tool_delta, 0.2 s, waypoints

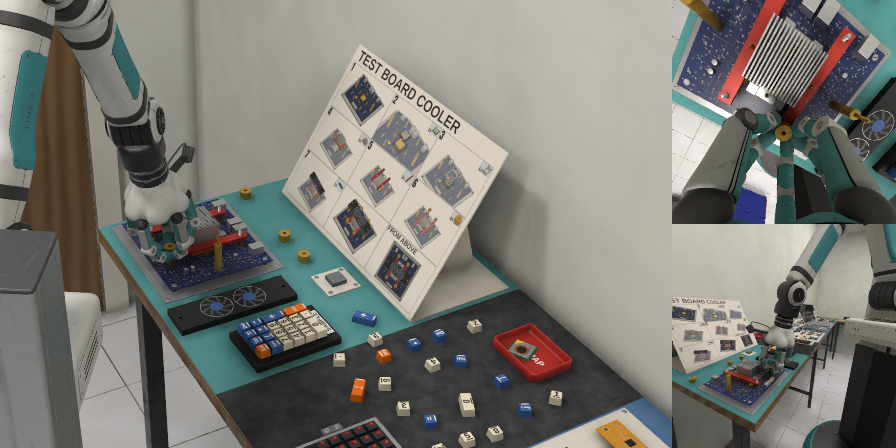R -225 1036 1468, 14 98 15, 17 13 -98, 19, tips 0 -20 148, 16 7 144, 8 14 145, -6 15 145, -17 -5 147. Base. Camera 1085, 2 56 83, 100 -4 0

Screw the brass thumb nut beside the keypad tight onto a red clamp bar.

R500499500500500499509t500497500i508494501m503505500r495504500l495497500 B500500500
